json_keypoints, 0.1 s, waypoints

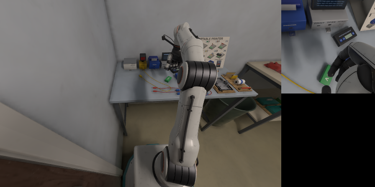R 693 -108 108, -30 37 -88, 63 -62 -48, 12, tips 24 43 155, 25 91 157, 9 61 105, -14 57 94, -30 56 85. Base. Camera 22 152 562, 68 -4 -73, -5 -100 0
{"arm": {"points": [729.6, -152.2, 213.0, 683.2, -97.8, 115.3, 703.3, -117.6, 100.0], "thumb": [24.0, 42.7, 154.6], "index": [24.5, 90.7, 156.6], "middle": [9.1, 61.5, 105.3], "ring": [-13.8, 57.0, 93.6], "little": [-30.0, 55.6, 84.9]}, "base": [0.0, 0.0, 0.000]}

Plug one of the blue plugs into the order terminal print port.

{"arm": {"points": [650.6, -201.5, 201.7, 600.4, -148.2, 105.2, 627.7, -159.0, 90.6], "thumb": [24.2, 42.6, 153.6], "index": [24.5, 90.3, 156.5], "middle": [9.1, 61.7, 105.6], "ring": [-13.6, 56.8, 92.9], "little": [-29.7, 55.6, 85.0]}, "base": [-0.1, 0.0, 0.000]}
